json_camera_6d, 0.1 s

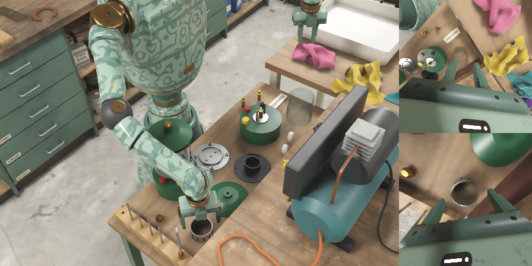R 4 274 1327, 7 69 72, 98 -17 7, 97. L 386 -339 1546, 7 69 72, 100 -6 -4, 36. Base. Camera 1209, -6 -69 -72
{"right": {"position": [0.004, 0.274, 1.327], "rotation": [-0.169, -0.707, 0.687, 0.983, -0.169, 0.068], "gripper": 0.097}, "left": {"position": [0.386, -0.339, 1.546], "rotation": [-0.010, -0.718, 0.696, 0.998, -0.056, -0.043], "gripper": 0.036}, "base": [0.000, 0.000, 0.000]}

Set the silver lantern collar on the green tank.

{"right": {"position": [0.005, 0.281, 1.333], "rotation": [-0.170, -0.707, 0.687, 0.983, -0.169, 0.069], "gripper": 0.097}, "left": {"position": [0.386, -0.339, 1.546], "rotation": [-0.010, -0.718, 0.696, 0.998, -0.056, -0.043], "gripper": 0.036}, "base": [0.000, 0.000, 0.000]}
